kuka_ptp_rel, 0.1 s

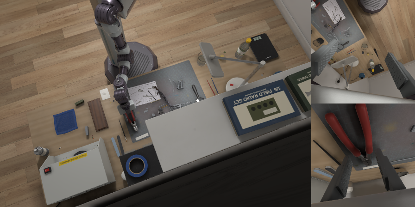R joints 15 3 70 99 -15 -80 -17, 369 -600 785, 38 -32 -87, 64 76 0, 48. L joints 163 -10 -134 51 15 111 -119, 372 -74 1496, 0 0 -100, 0 100 0, 104. Torso joints 765. Camera 683 -873 2376, -12 26 -96, 91 42 0

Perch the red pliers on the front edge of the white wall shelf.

R: PTP_REL {A1 0.22, A2 -0.03, A3 0.44, A4 -0.14, A5 -0.36, A6 0.12, A7 -0.34}
R: GRIP(73.7)
